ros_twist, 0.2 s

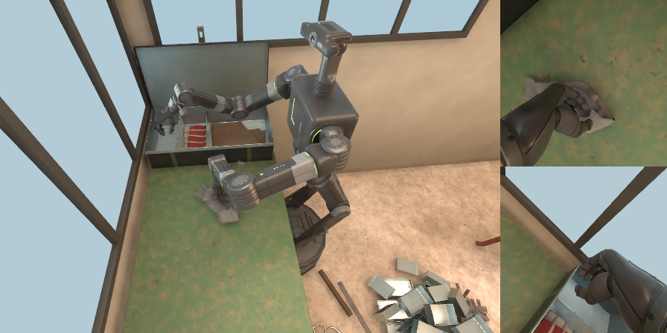R 630 -210 1064, 7 1 -100, 99 14 7, 17, tips 15 31 124, 21 63 125, 4 63 125, -13 63 122, -27 65 110. L 386 98 859, -7 73 -68, -6 68 73, 20, tips 15 -29 125, 21 -64 126, 4 -64 126, -13 -65 122, -28 -66 109. Base. Camera 392 777 1933, -10 -63 -77, -99 16 0

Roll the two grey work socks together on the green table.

right_twist: {linear: {x: 0.000, y: 0.000, z: 0.000}, angular: {x: 0.00, y: 0.00, z: 0.00}}
right_gripper: {position: 0.017}
right_thumb: {thumb_x: 0.000, thumb_y: 0.000, thumb_z: 0.000}
right_index: {index_x: 0.000, index_y: 0.000, index_z: 0.000}
right_middle: {middle_x: 0.000, middle_y: 0.000, middle_z: 0.000}
right_ring: {ring_x: 0.000, ring_y: 0.000, ring_z: 0.000}
right_little: {little_x: 0.000, little_y: 0.000, little_z: 0.000}
left_twist: {linear: {x: 0.000, y: 0.002, z: 0.017}, angular: {x: -0.19, y: -0.02, z: 0.00}}
left_gripper: {position: 0.026}
left_thumb: {thumb_x: 0.000, thumb_y: 0.022, thumb_z: 0.002}
left_index: {index_x: 0.001, index_y: -0.023, index_z: -0.001}
left_middle: {middle_x: 0.000, middle_y: -0.025, middle_z: 0.000}
left_ring: {ring_x: 0.000, ring_y: -0.024, ring_z: 0.000}
left_little: {little_x: 0.005, little_y: -0.027, little_z: 0.000}
cmd_vel: {linear: {x: 0.000, y: 0.000}, angular: {z: 0.00}}
